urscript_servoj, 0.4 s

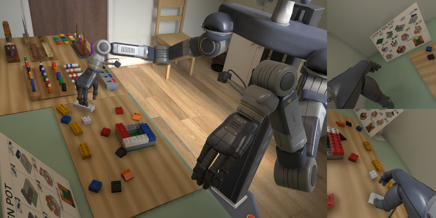R joints 79 62 -66 68 79 -72 -43, 492 -502 73, -2 0 -100, 93 36 -1, 46, tips 15 17 124, 24 77 126, 7 77 125, -10 40 66, -21 39 59. L joints 20 66 -28 96 27 -116 22, 547 186 288, 0 0 -100, -100 0 0, 96, tips 15 12 123, 21 -106 124, 4 -106 125, -13 -107 122, -28 -104 102. Torso joints 514. Base. Camera 962 393 718, -61 -57 -55, -74 66 12
servoj([1.3847, 1.0772, -1.1521, 1.1902, 1.3775, -1.2533, -0.7510]) # right
rq_move(134) # right
set_thumb([0.015, 0.017, 0.124]) # right
set_index([0.024, 0.077, 0.126]) # right
set_middle([0.007, 0.077, 0.125]) # right
set_ring([-0.010, 0.040, 0.066]) # right
set_little([-0.021, 0.039, 0.059]) # right
servoj([0.3503, 1.1488, -0.4810, 1.6765, 0.4752, -2.0173, 0.3877]) # left
rq_move(0) # left
set_thumb([0.015, 0.012, 0.123]) # left
set_index([0.021, -0.106, 0.124]) # left
set_middle([0.004, -0.106, 0.125]) # left
set_ring([-0.013, -0.107, 0.122]) # left
set_little([-0.028, -0.104, 0.102]) # left
set_torso([0.514])
set_base([0.000, 0.000, 0.0000])

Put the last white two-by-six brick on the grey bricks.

servoj([1.2753, 1.1471, -1.0964, 0.8404, 1.5237, -1.2949, -1.1214]) # right
rq_move(133) # right
set_index([0.024, 0.078, 0.126]) # right
set_middle([0.007, 0.077, 0.126]) # right
set_ring([-0.010, 0.040, 0.065]) # right
servoj([0.3513, 1.1475, -0.4809, 1.6785, 0.4754, -2.0178, 0.3874]) # left
set_base([0.000, 0.000, 0.0002])
